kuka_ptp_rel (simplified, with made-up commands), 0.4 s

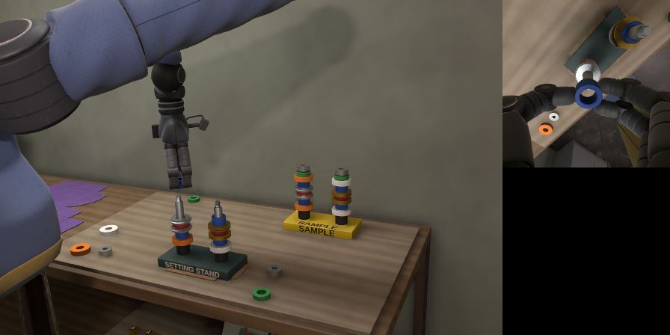R joints 115 40 -116 133 -71 7 -36, 556 -175 215, 0 -1 -100, -81 -59 1, 23, tips 0 -23 158, 15 23 160, -15 22 159. Torso joints 785. Base. Camera -483 -819 612, 88 38 -29, 38 -92 -5

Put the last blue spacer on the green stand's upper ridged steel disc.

PTP_REL {A1 -0.68, A2 -0.52, A3 -0.23, A4 0.18, A5 0.37, A6 -0.91, A7 0.62}
GRIP(8.0)
SET_thumb({thumb_x 0.0, thumb_y -0.4, thumb_z 0.9})
